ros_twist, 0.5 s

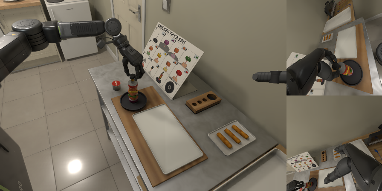R 505 -257 504, 28 77 -57, 81 -51 -29, 96, tips 15 -12 123, 21 106 124, 4 106 125, -13 107 122, -28 104 102. L 547 247 193, 0 1 -100, -34 94 1, 32, tips 16 -24 124, 24 -70 126, 6 -71 125, -10 -43 56, -22 -42 51. Camera 189 -271 675, 45 55 -70, 78 -62 2

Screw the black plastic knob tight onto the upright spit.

right_twist: {linear: {x: 0.000, y: 0.000, z: 0.000}, angular: {x: 0.00, y: 0.00, z: 0.00}}
right_gripper: {position: 0.096}
right_thumb: {thumb_x: 0.000, thumb_y: 0.000, thumb_z: 0.000}
right_index: {index_x: 0.000, index_y: 0.000, index_z: 0.000}
right_middle: {middle_x: 0.000, middle_y: 0.000, middle_z: 0.000}
right_ring: {ring_x: 0.000, ring_y: 0.000, ring_z: 0.000}
right_little: {little_x: 0.000, little_y: 0.000, little_z: 0.000}
left_twist: {linear: {x: 0.000, y: -0.001, z: 0.000}, angular: {x: -0.01, y: 0.00, z: 1.47}}
left_gripper: {position: 0.039}
left_thumb: {thumb_x: 0.000, thumb_y: 0.003, thumb_z: 0.000}
left_index: {index_x: 0.000, index_y: -0.003, index_z: 0.000}
left_middle: {middle_x: 0.000, middle_y: -0.002, middle_z: 0.000}
left_ring: {ring_x: 0.000, ring_y: 0.003, ring_z: 0.011}
left_little: {little_x: 0.000, little_y: 0.003, little_z: 0.009}
